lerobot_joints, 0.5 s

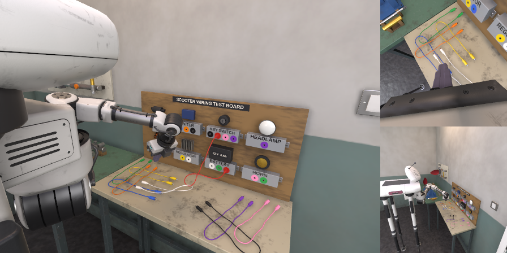R joints -62 105 92 124 -75 -102 -129, 683 116 180, 21 52 -83, 93 -36 0, 0. Torso joints 631. Base. Camera 84 -361 563, 84 44 -30, 47 -88 3
{"j1.pos": -62.3, "j2.pos": 104.9, "j3.pos": 92.5, "j4.pos": 124.3, "j5.pos": -74.6, "j6.pos": -101.6, "j7.pos": -129.2, "grip.pos": 0, "t1.pos": 630.7, "forward.pos": 0.0, "left.pos": 0.0, "turn_left.pos": 0.0}

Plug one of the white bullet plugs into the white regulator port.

{"j1.pos": -63.3, "j2.pos": 100.4, "j3.pos": 106.0, "j4.pos": 116.3, "j5.pos": -71.7, "j6.pos": -99.7, "j7.pos": -144.3, "grip.pos": 0, "t1.pos": 631.7, "forward.pos": 0.1, "left.pos": 0.0, "turn_left.pos": 0.0}
